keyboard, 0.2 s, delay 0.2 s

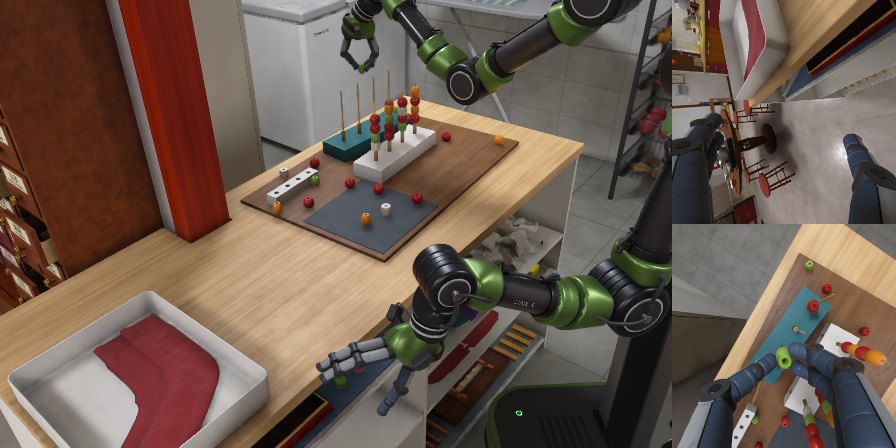R 35 610 1703, 4 98 21, 100 -2 -9, 12, tips 0 -15 145, 12 13 146, -12 14 146. L -13 758 659, -78 60 -20, 58 80 15, 126, tips 0 75 145, 12 -74 147, -12 -74 147. Base. Camera 861, -3 56 83, 100 6 0

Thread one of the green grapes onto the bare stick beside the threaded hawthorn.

R> d13 f4 w8 x11
